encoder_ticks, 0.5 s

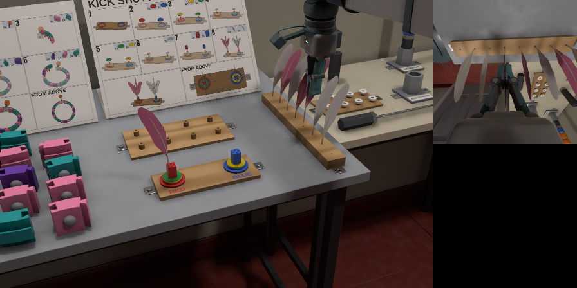R joints -7 85 139 131 0 -86 97, 771 92 116, 0 0 -100, 100 0 0, 0. Torso joints 691. Base. Camera -84 603 585, 81 -26 -53, -33 -94 -3
1966,3020,139,131,2049,1075,3155,0,691,0,0,2048

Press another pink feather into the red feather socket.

1898,3036,140,133,2042,1058,3029,0,691,0,0,2048
